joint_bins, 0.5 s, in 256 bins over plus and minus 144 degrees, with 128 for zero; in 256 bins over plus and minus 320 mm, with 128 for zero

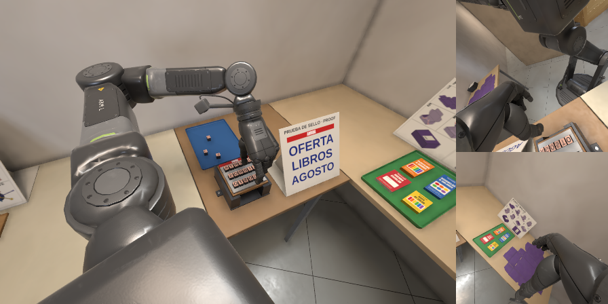R joints 133 21 -83 42 -93 100 -159, 539 -216 647, 0 0 -100, 100 0 0, 96, tips 15 -12 123, 21 106 124, 4 106 125, -13 107 122, -28 104 102. L joints 88 84 -83 125 124 -76 -63, 270 264 239, 0 1 -100, 21 98 1, 34, tips 15 -13 124, 15 -81 125, 6 -44 74, -10 -41 65, -21 -39 59. Torso joints 382. Base. Head 52 47. Camera 41 65 625, 42 54 -73, 79 -61 0

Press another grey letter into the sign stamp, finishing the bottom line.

128 128 128 128 128 128 128 255 128 128 128 128 128 128 128 128 128 128 128 128 128 128 128 128 128 129 128 128 128 129 107 128 129 128 128 127 128 128 128 128 128 128 128 128 128 128 128 128 128 128 128 128
